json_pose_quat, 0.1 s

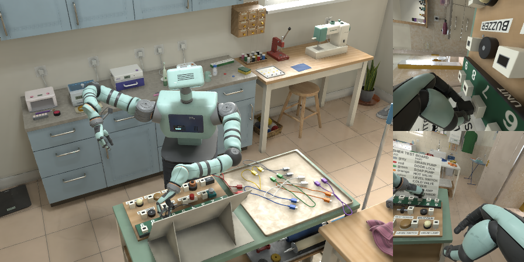R 431 -328 247, 0 50 -86, 100 0 0, 15, tips 12 20 105, 13 59 106, 5 36 62. L 697 -24 66, 58 21 -79, -48 87 -13, 4, tips 10 -27 104, 13 -51 105, 5 -38 52. Base. Camera 1896 271 1320, -83 -10 -55, -11 99 -2
{"right": {"position": [0.431, -0.328, 0.247], "rotation": [0.184, -0.684, -0.682, -0.184], "gripper": 0.015, "thumb": [0.012, 0.020, 0.105], "index": [0.013, 0.059, 0.106], "middle": [0.005, 0.036, 0.062]}, "left": {"position": [0.697, -0.024, 0.066], "rotation": [0.324, -0.258, 0.910, 0.023], "gripper": 0.004, "thumb": [0.010, -0.027, 0.104], "index": [0.013, -0.051, 0.105], "middle": [0.005, -0.038, 0.052]}, "base": [0.000, 0.000, 0.000]}

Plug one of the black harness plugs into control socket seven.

{"right": {"position": [0.433, -0.328, 0.247], "rotation": [0.184, -0.684, -0.682, -0.183], "index": [0.012, 0.059, 0.106], "middle": [0.005, 0.036, 0.063]}, "left": {"position": [0.699, -0.021, 0.057], "rotation": [0.321, -0.257, 0.911, 0.025], "gripper": 0.000, "thumb": [0.016, -0.058, 0.088], "index": [0.020, -0.020, 0.087]}}
